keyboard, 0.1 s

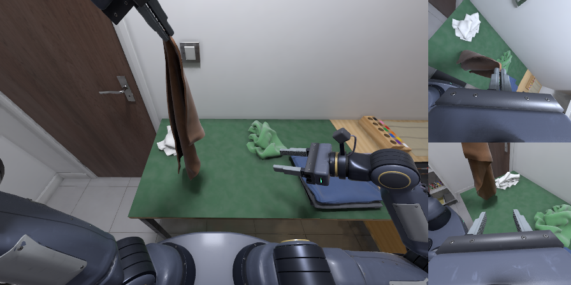R 204 394 274, -75 49 44, 51 0 86, 60. L -93 81 348, 26 81 53, 73 -52 45, 3. Base. Head 0 49. Camera 1461, 0 75 66, 100 0 0

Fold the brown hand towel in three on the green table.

R> a4 j1 L> a1 f1 k1 q3 l3 x1
